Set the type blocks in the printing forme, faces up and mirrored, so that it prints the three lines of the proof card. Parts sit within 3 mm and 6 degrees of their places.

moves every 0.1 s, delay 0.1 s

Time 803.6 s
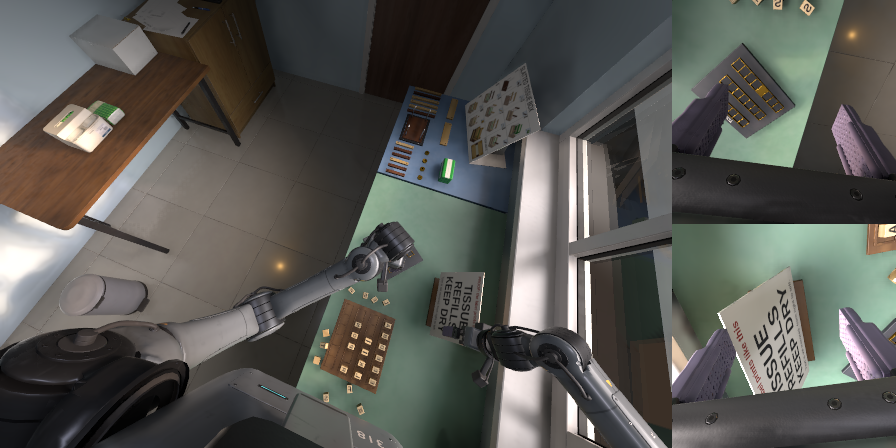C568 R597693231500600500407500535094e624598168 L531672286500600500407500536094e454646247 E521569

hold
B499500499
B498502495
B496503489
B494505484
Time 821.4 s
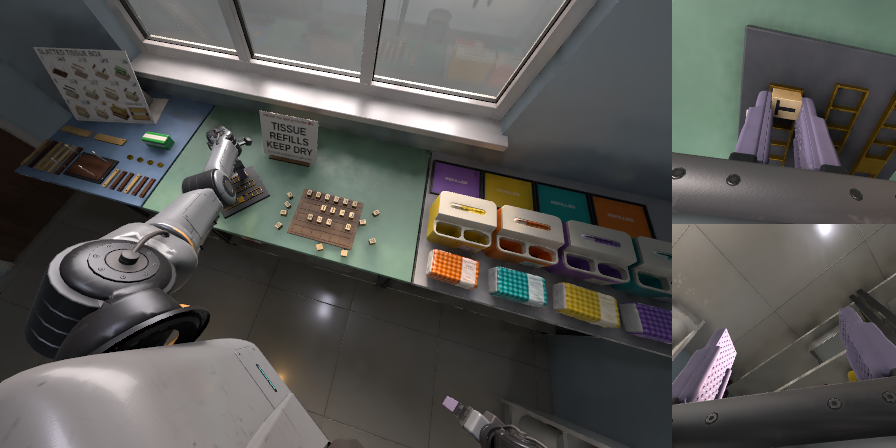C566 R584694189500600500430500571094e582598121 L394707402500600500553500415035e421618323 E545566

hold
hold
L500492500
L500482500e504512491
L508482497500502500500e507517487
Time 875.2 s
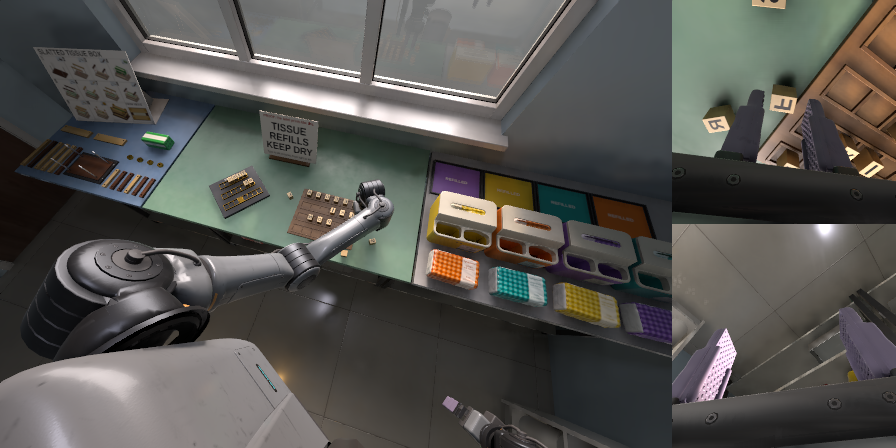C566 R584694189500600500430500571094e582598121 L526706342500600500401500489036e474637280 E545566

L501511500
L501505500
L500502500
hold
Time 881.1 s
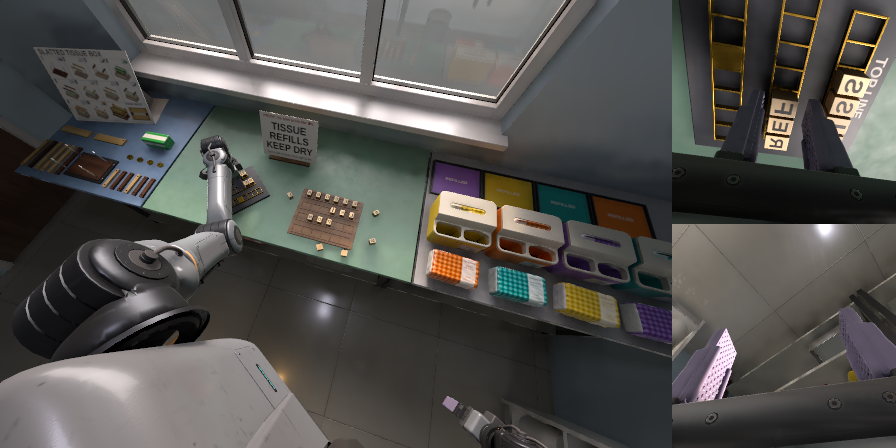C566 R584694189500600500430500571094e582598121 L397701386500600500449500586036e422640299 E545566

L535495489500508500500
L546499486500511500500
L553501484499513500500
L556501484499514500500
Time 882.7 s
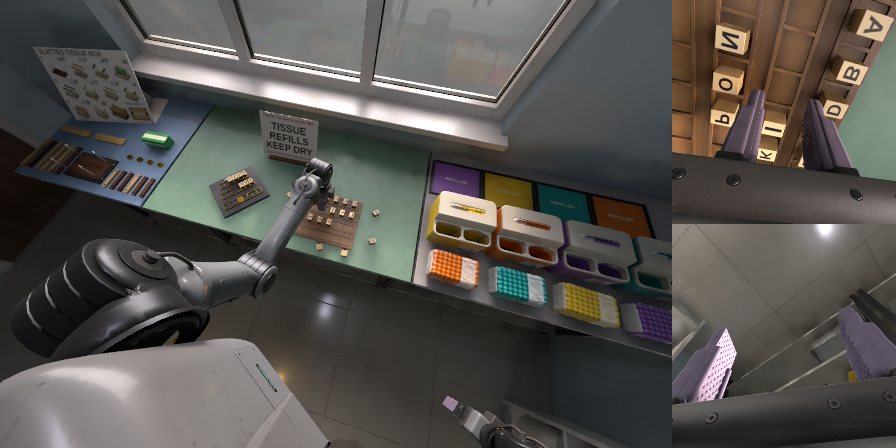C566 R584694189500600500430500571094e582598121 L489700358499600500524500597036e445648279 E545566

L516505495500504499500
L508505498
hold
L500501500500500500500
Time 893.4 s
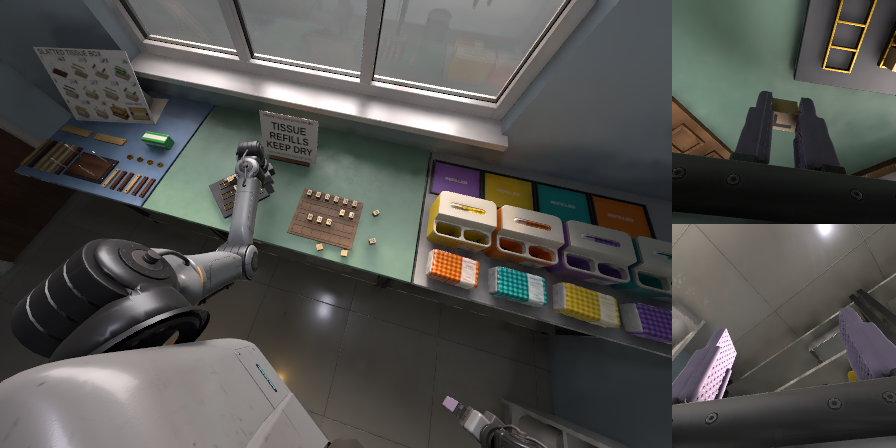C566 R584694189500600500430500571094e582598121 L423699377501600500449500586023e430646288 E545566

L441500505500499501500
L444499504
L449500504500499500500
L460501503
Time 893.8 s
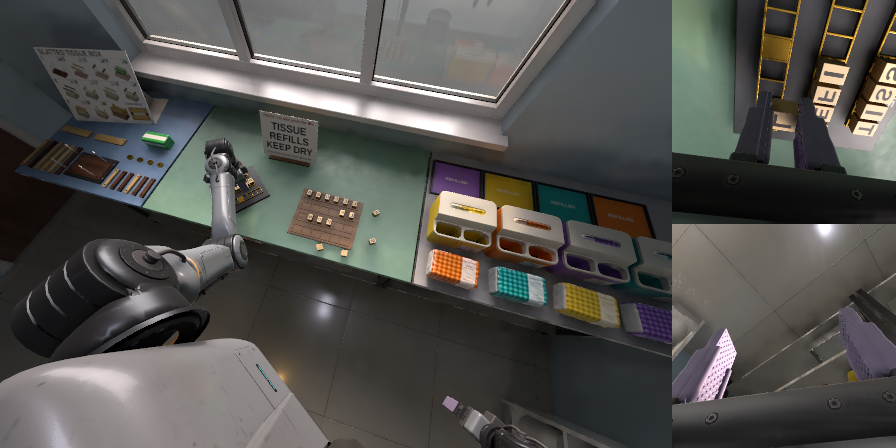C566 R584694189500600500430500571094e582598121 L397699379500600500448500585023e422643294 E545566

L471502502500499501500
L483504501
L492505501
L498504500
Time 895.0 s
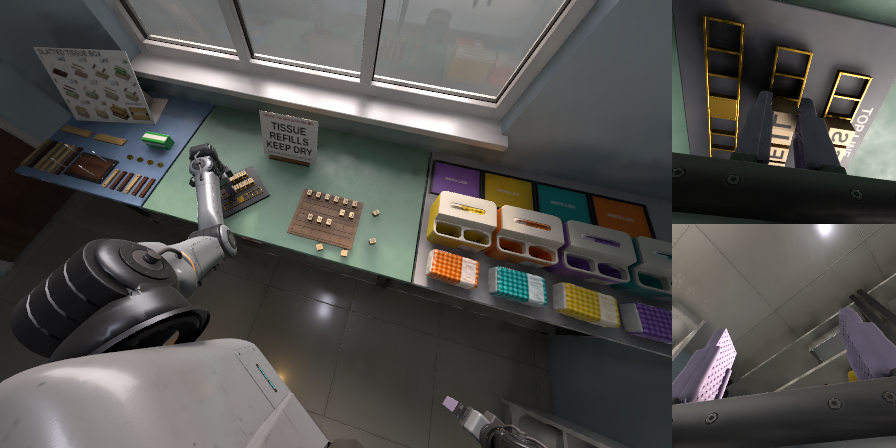C566 R584694189500600500430500571094e582598121 L386707380500600500447500585023e417640296 E545566

hold
L500501500
hold
L500501500500500500513
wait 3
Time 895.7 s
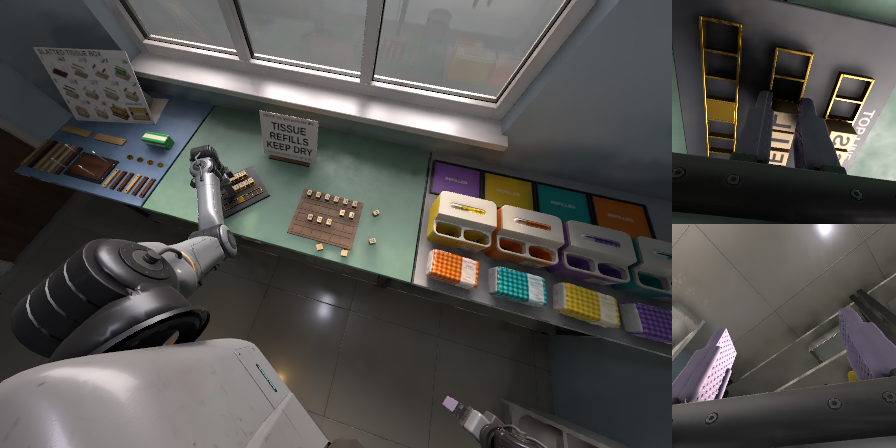C566 R584694189500600500430500571094e582598121 L386707380500600500447500585032e417640296 E545566

L500498500
L500488500
L502480499
L510482498500502500500
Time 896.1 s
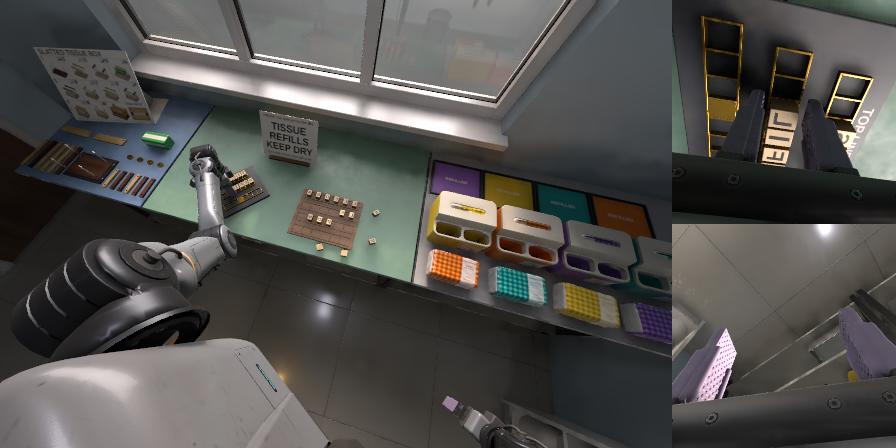C566 R584694189500600500430500571094e582598121 L386704380500600500447500585036e418641295 E545566

L521489495500504500500
L536496492500506500500
L547499489499508500500
L554501487499510500500
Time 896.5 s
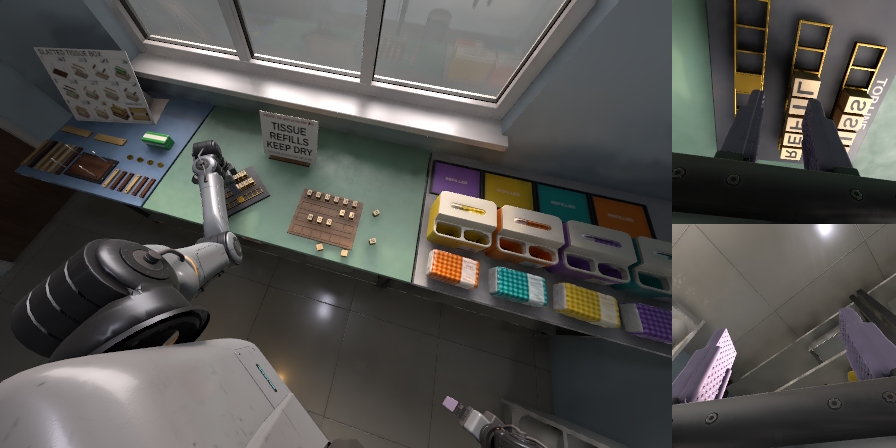C566 R584694189500600500430500571094e582598121 L398700378500600501453499589036e424645289 E545566

L558501487500511499500
L559501487500512499500
L560500487500512500500
L559500487500511500500
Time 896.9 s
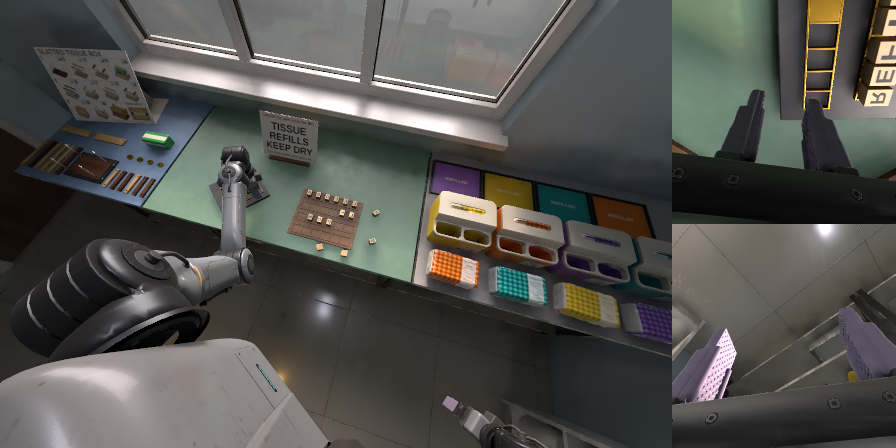C566 R584694189500600500430500571094e582598121 L424700372500600500470500595036e432648280 E545566

L559500486500511499500
L559500486499511499500
L559500487499511500500
L559500487500512500500
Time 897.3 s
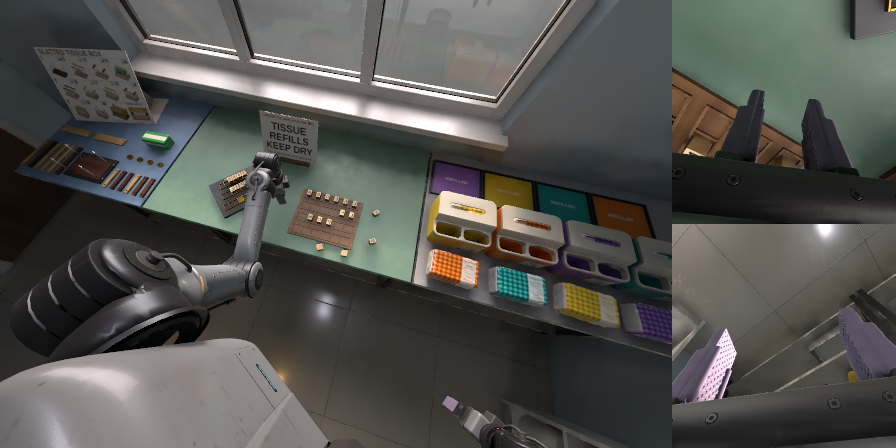C566 R584694189500600500430500571094e582598121 L450700365500600500486500599036e437650276 E545566

L559500487500512499500
L559500487500511499500
L559500487500511500500
L559500486500511500500
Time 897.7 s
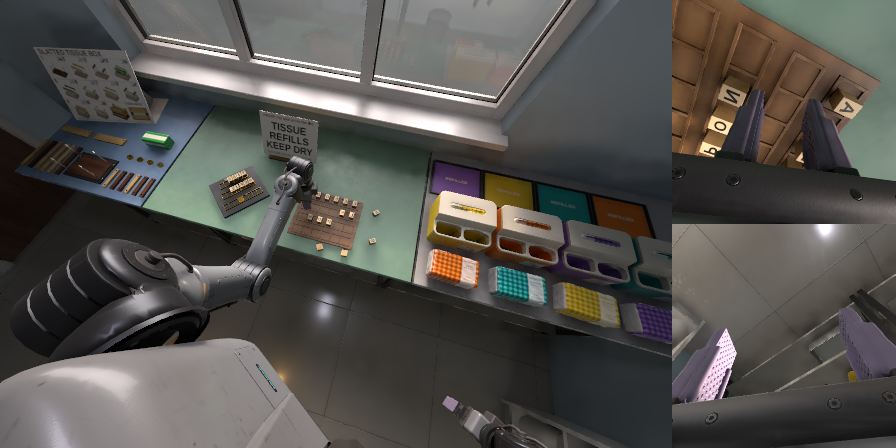C566 R584694189500600500430500571094e582598121 L480700358499600500507500600036e442649276 E545566

L558500487500511499500
L555500488500511499500
L550500489500510499500
L540501491500507500500
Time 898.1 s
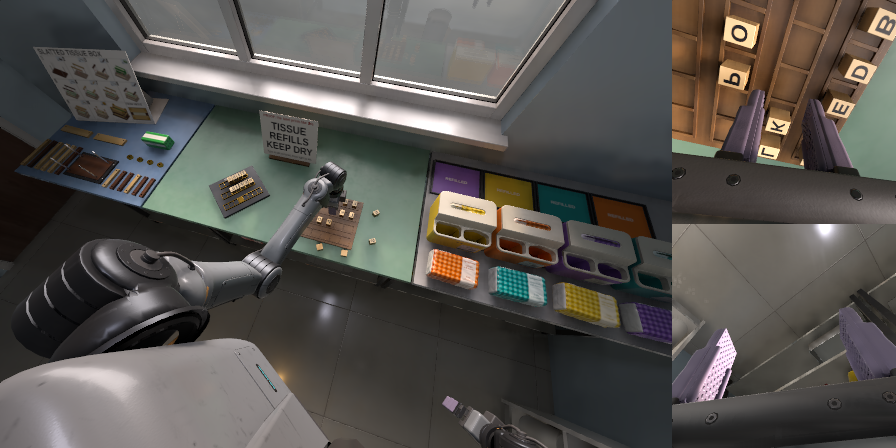C566 R584694189500600500430500571094e582598121 L502700353500600500521500598036e450647280 E545566

L529502493500505500500
L517504496500503499500
L508506498499502499500
L502504499
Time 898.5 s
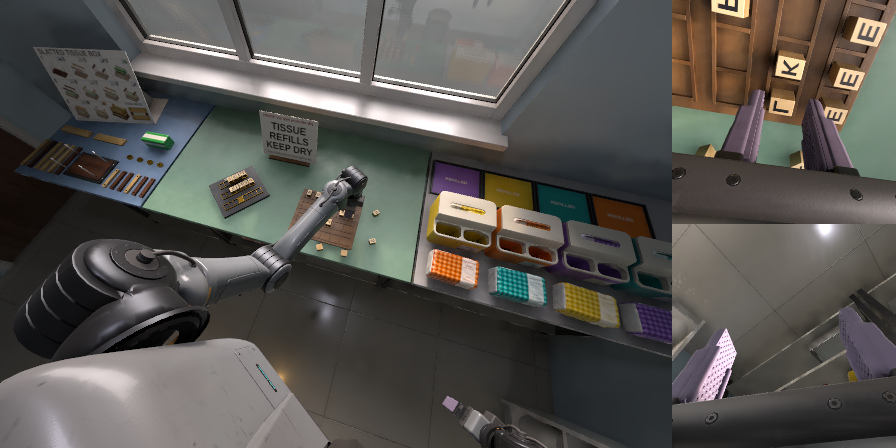C566 R584694189500600500430500571094e582598121 L513701351500600500528500596036e454645282 E545566

hold
hold
L500508500
L500516500
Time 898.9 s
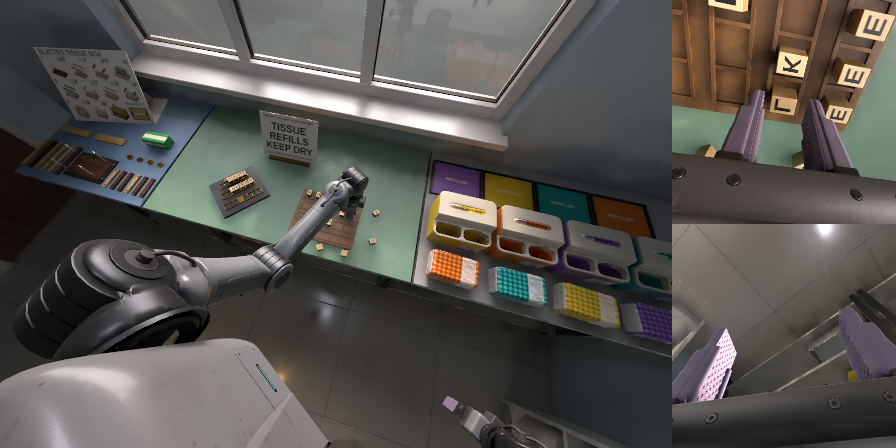C566 R584694189500600500430500571094e582598121 L513702351500600500528500596036e454645282 E545566

L500515500
L500510501
L500505500
hold
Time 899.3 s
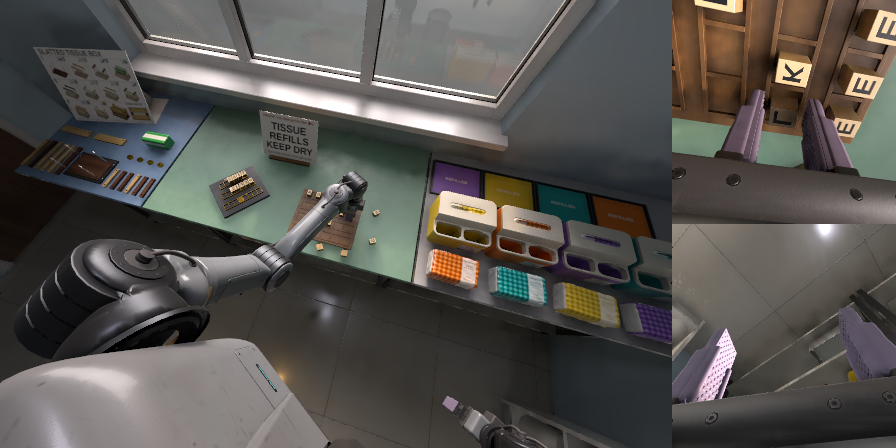C566 R584694189500600500430500571094e582598121 L513708351500600500528500596036e454645283 E545566

hold
L500500500500500500464
hold
hold
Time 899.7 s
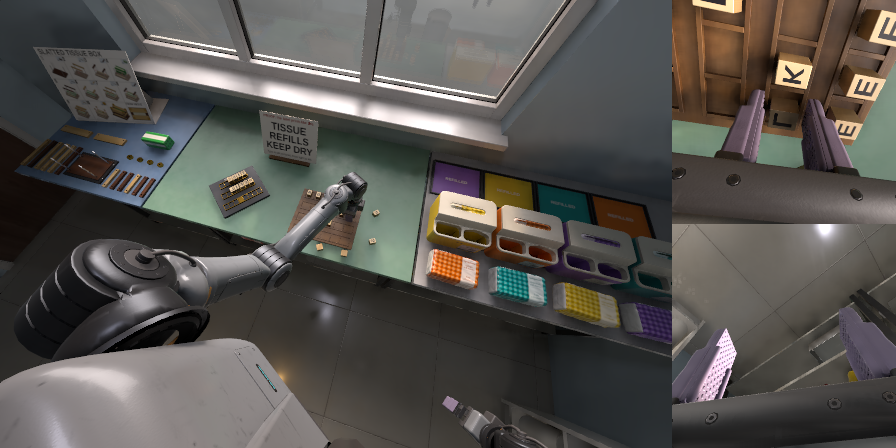C566 R584694189500600500430500571094e582598121 L513708351500600500528500596036e454645282 E545566

hold
hold
hold
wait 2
L500489500
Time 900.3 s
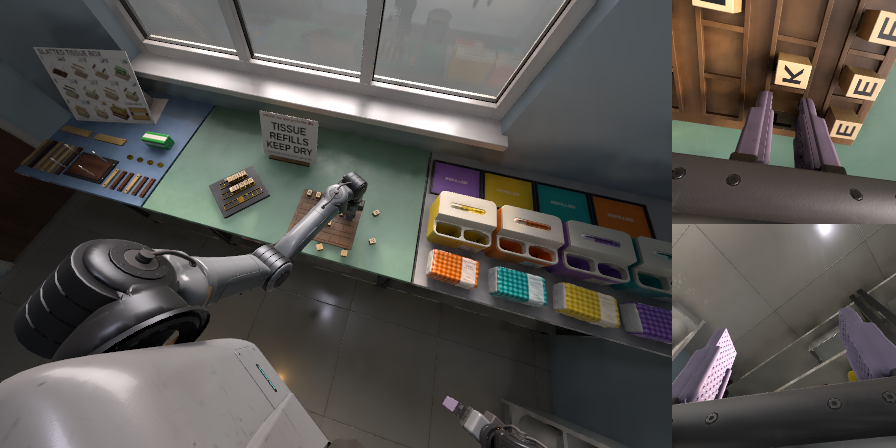C566 R584694189500600500430500571094e582598121 L513708351500600500528500596023e454645282 E545566

L498478500500499500500
L489477502500498500500
L478483504500496500500
L463491507500493501500
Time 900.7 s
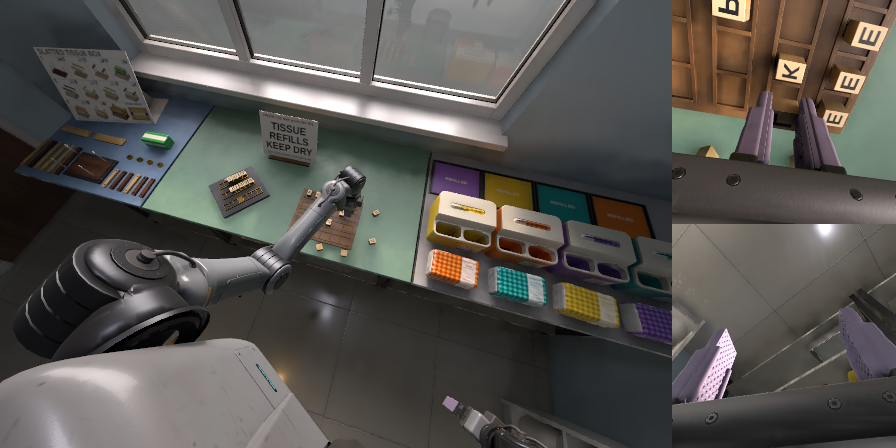C566 R584694189500600500430500571094e582598121 L508699352501600500525500597023e452646280 E545566

L452498510500491501500
L444500512500490500500
L440500512500489500500
L439500512500489501500
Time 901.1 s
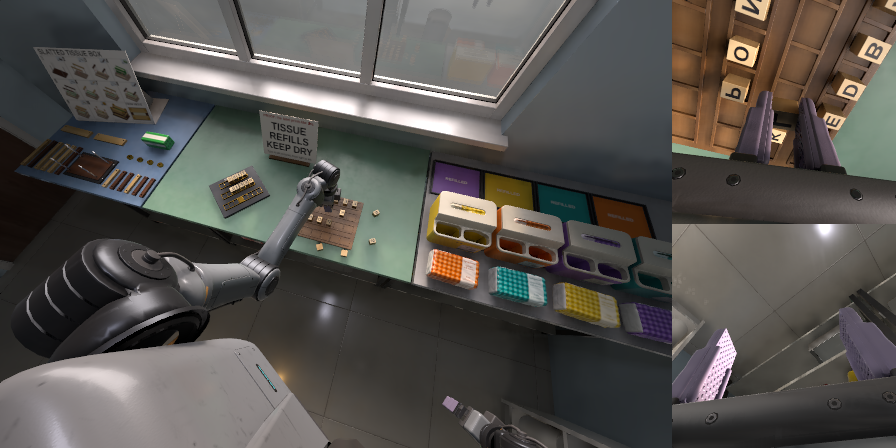C566 R584694189500600500430500571094e582598121 L484698357501600500510500600023e444649276 E545566

L439500512500489501500
L439500512500489500500
L439500512500489500500
L438501512500488501500
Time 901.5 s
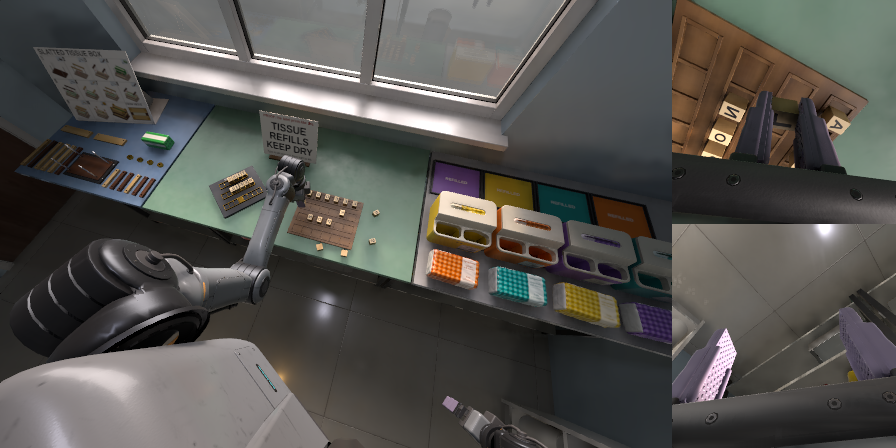C566 R584694189500600500430500571094e582598121 L457699362501600500493500600023e439650274 E545566

L439500513500488501500
L439499513500489501500
L439500513500489500500
L439500513501489500500
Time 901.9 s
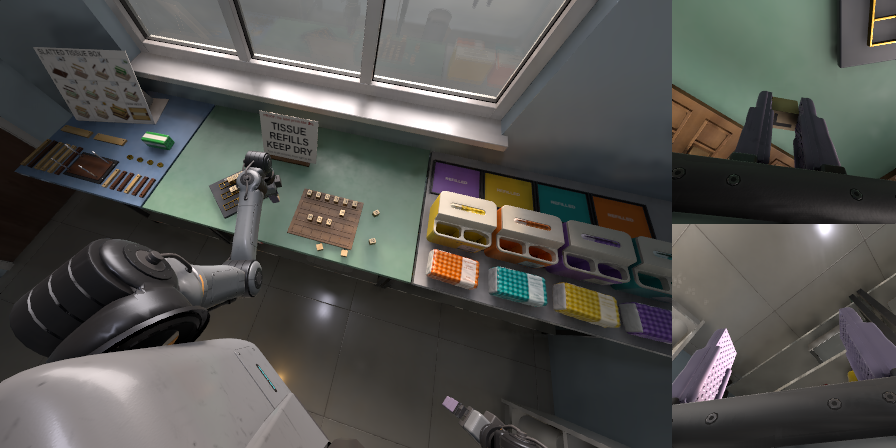C566 R584694189500600500430500571094e582598121 L430699368501600500475501597023e434649278 E545566

L439500512501489501500
L439500512500489501500
L439499512500489501500
L442499512500489500500
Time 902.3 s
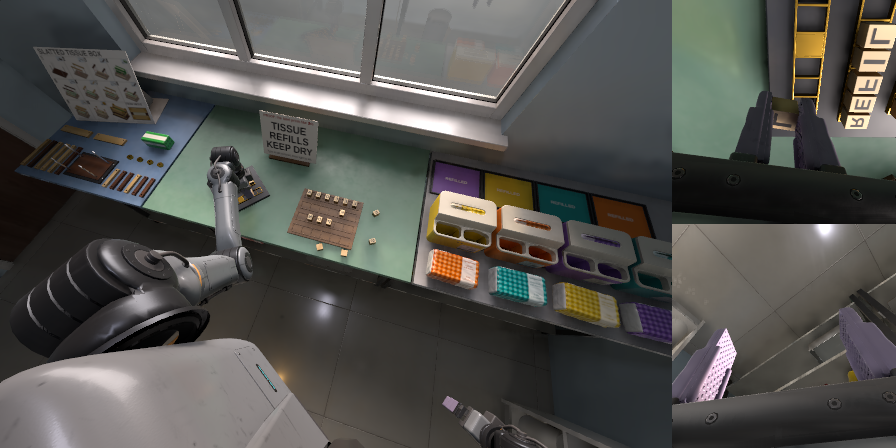C566 R584694189500600500430500571094e582598121 L402699373500600500459500591023e426646286 E545566

L448500510500490500500
L459501508500492501500
L470502506500494501500
L483504503
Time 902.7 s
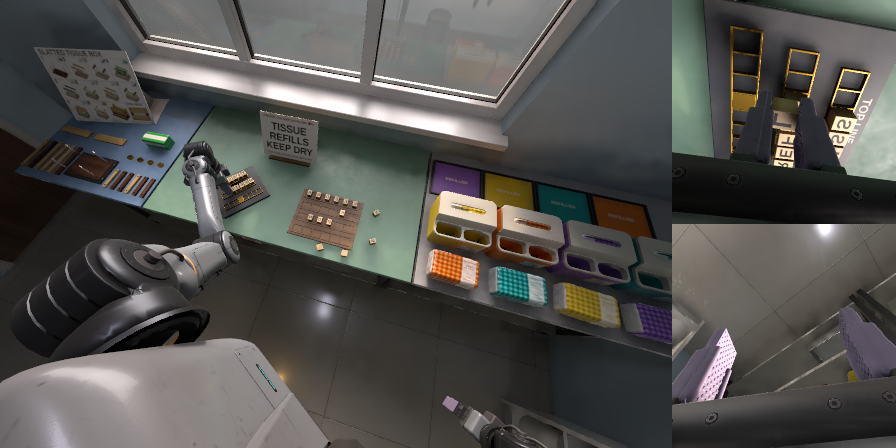C566 R584694189500600500430500571094e582598121 L383699377500600500447500585023e418642294 E545566

L492505502
L498504500
L500501500500499500500
hold
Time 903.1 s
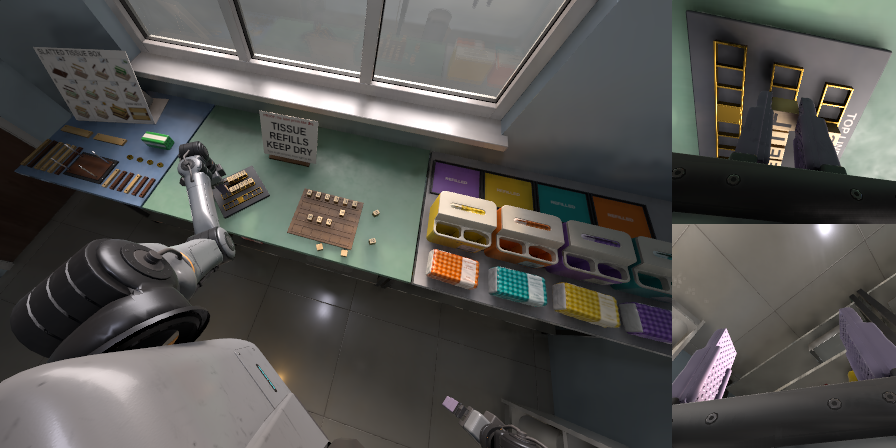C566 R584694189500600500430500571094e582598121 L381701378500600500447500585023e416641294 E545566

hold
L500508500
L500517500
L500516500
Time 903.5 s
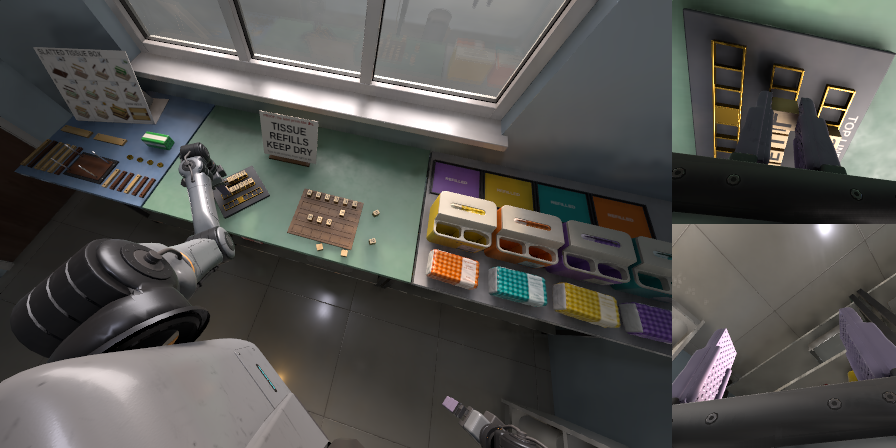C566 R584694189500600500430500571094e582598121 L382704378500600499447501584023e416641295 E545566

L500511500
L500506500
hold
hold
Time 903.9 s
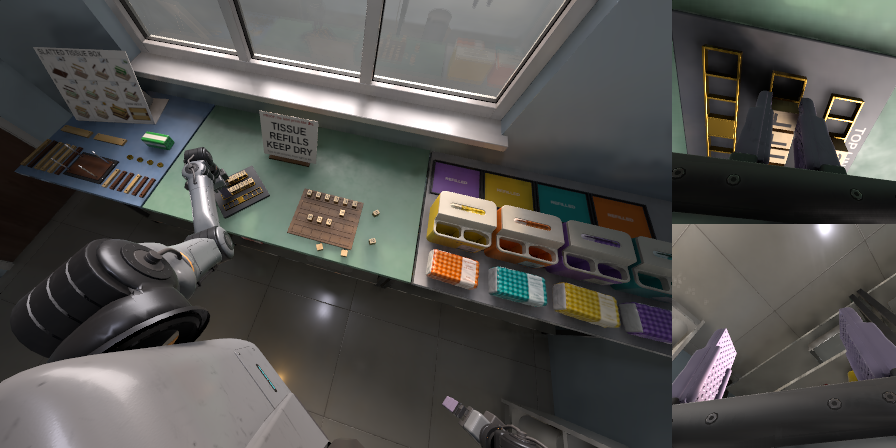C566 R584694189500600500430500571094e582598121 L382707378500600500447500585023e416641295 E545566

L500501500501500500513
hold
hold
hold
hold
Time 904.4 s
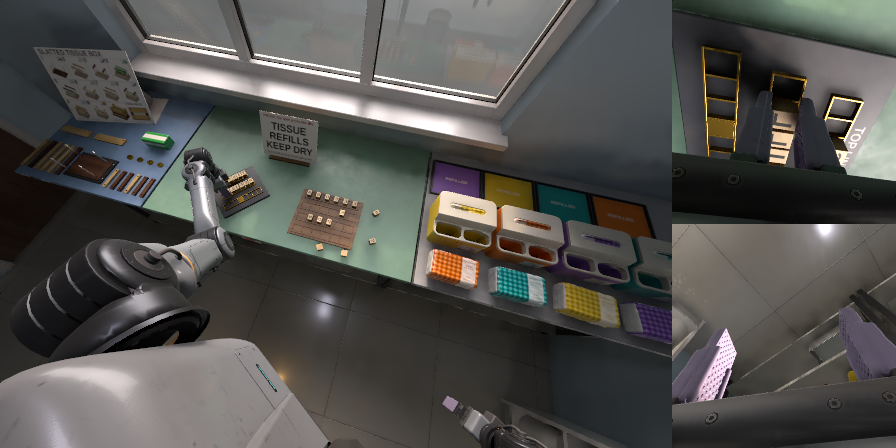C566 R584694189500600500430500571094e582598121 L382707378500600501447500585031e416641295 E545566

hold
L500493500
L500483500
L506481499500499501500
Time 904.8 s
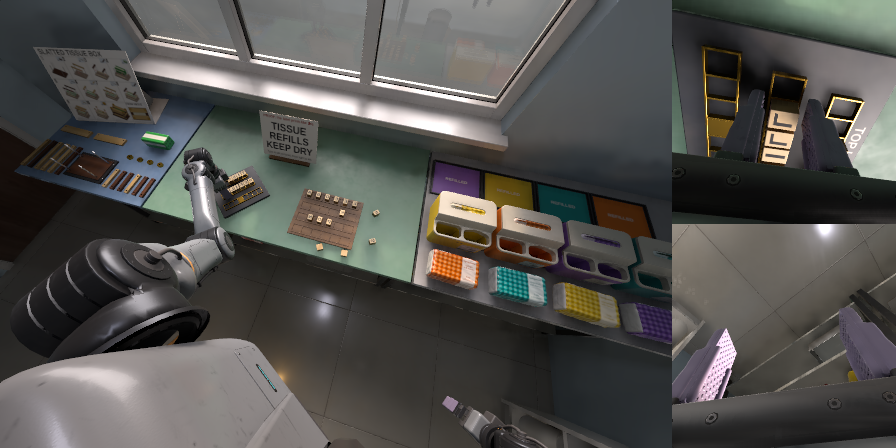C566 R584694189500600500430500571094e582598121 L382705378500600501447500585036e416641294 E545566

L516486498501496501500
L530493494503493500500
L543497491504490500500
L552500489504488500500
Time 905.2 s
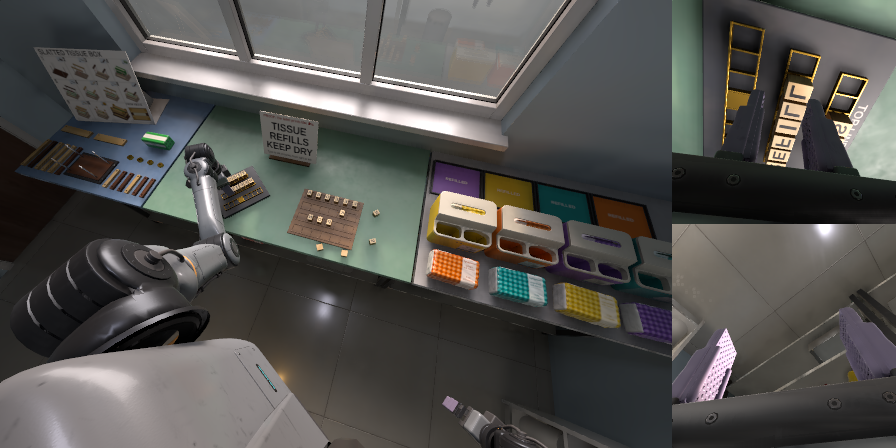C566 R584694189500600500430500571094e582598121 L391700376499600504440496580036e423646287 E545566

L558500487504487500500
L560500486504487499500
L561500485504488498500
L561500485503488497500
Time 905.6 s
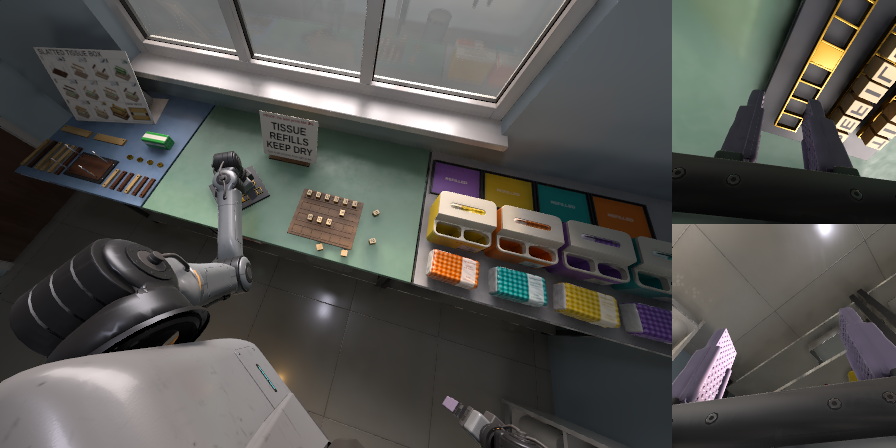C566 R584694189500600500430500571094e582598121 L420699369498599511424492564036e431650273 E545566

L561500484502487496500
L561500483502488496500
L561500482501488496500
L560500480500488495500
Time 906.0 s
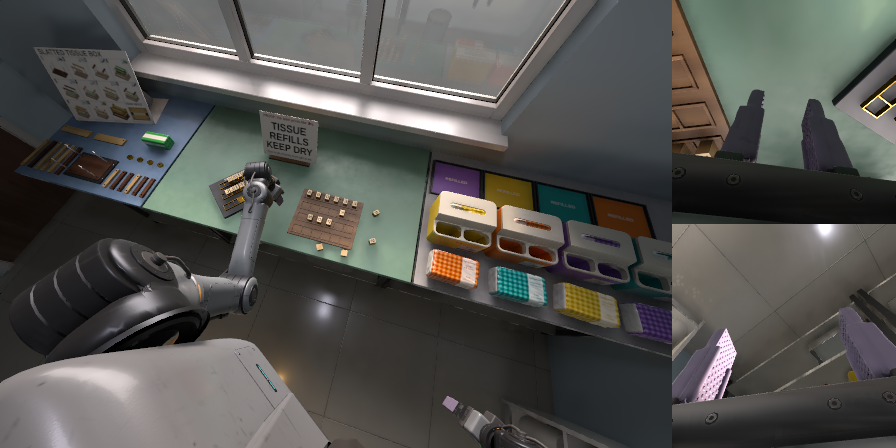C566 R584694189500600500430500571094e582598121 L444699362501599514414494550036e433651265 E545566

L560500480499488495500e504500498
L560500479498488496500
L559500478498489496500
L558500476497489496500
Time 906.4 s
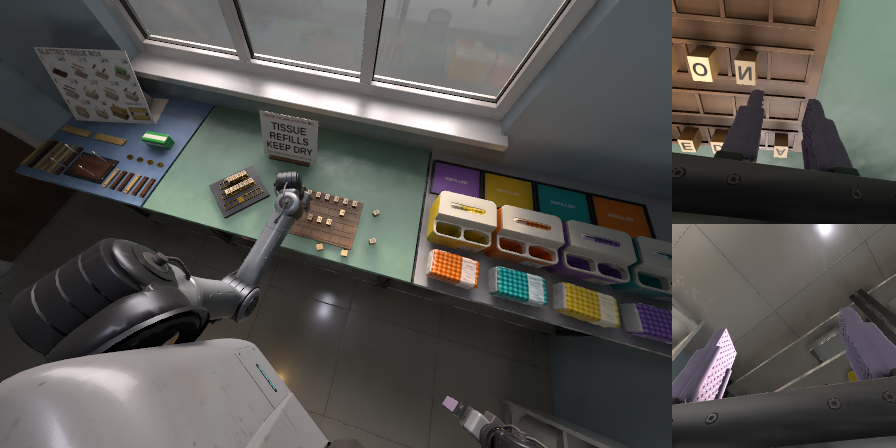C566 R584694189500600500430500571094e582598121 L474699352505599513405501531036e434651265 E545566

L559500475497488497500
L558500475497488498500
L557501474496488498500
L557501473495487499500
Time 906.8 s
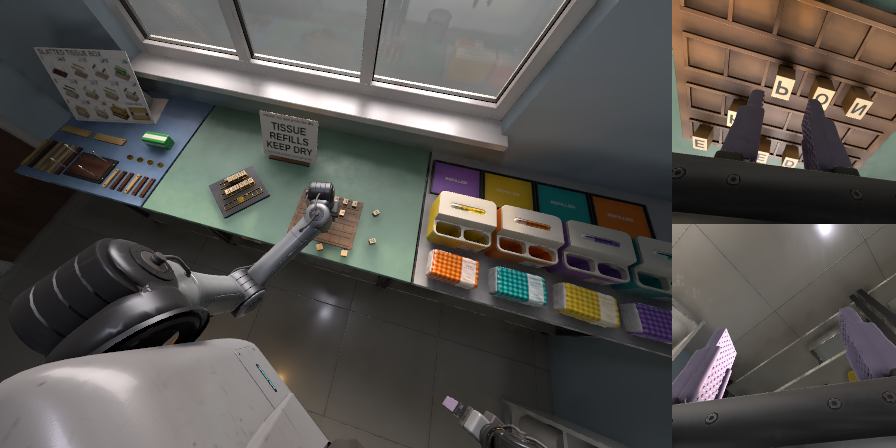C566 R584694189500600500430500571094e582598121 L497699341506599510401504515036e440651270 E545566

L557500472495487500500
L554500473496488501500
L550500474496488502500
L543501477496490502500
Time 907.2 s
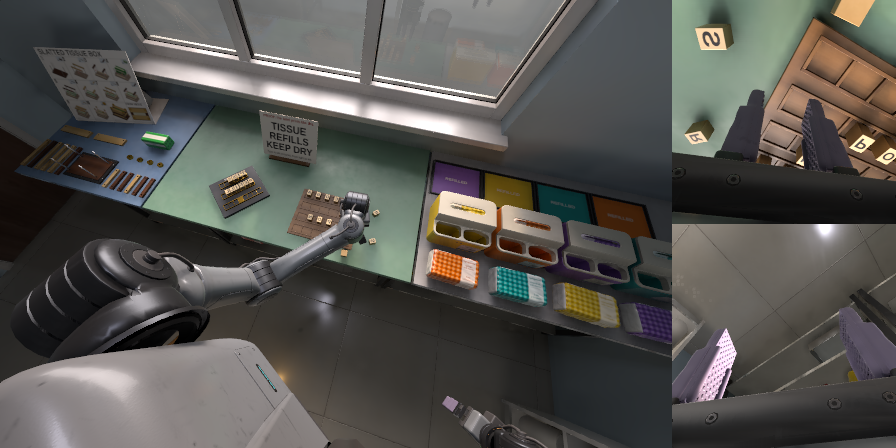C566 R584694189500600500430500571094e582598121 L521700329503600504400503495036e454647275 E545566

L532501482497492502500
L520503487498495501500
L510505493499497501500
L503505497
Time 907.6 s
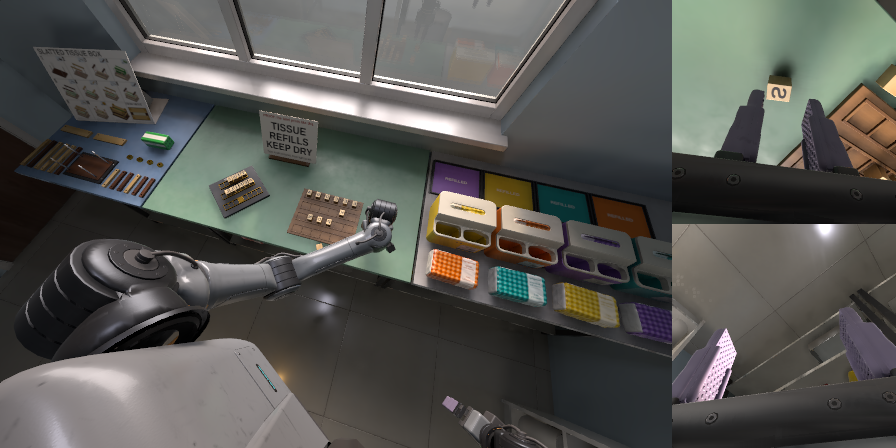C566 R584694189500600500430500571094e582598121 L534701322500600500401500484036e463644275 E545566

hold
L500500500
hold
hold
L500512500500498500500
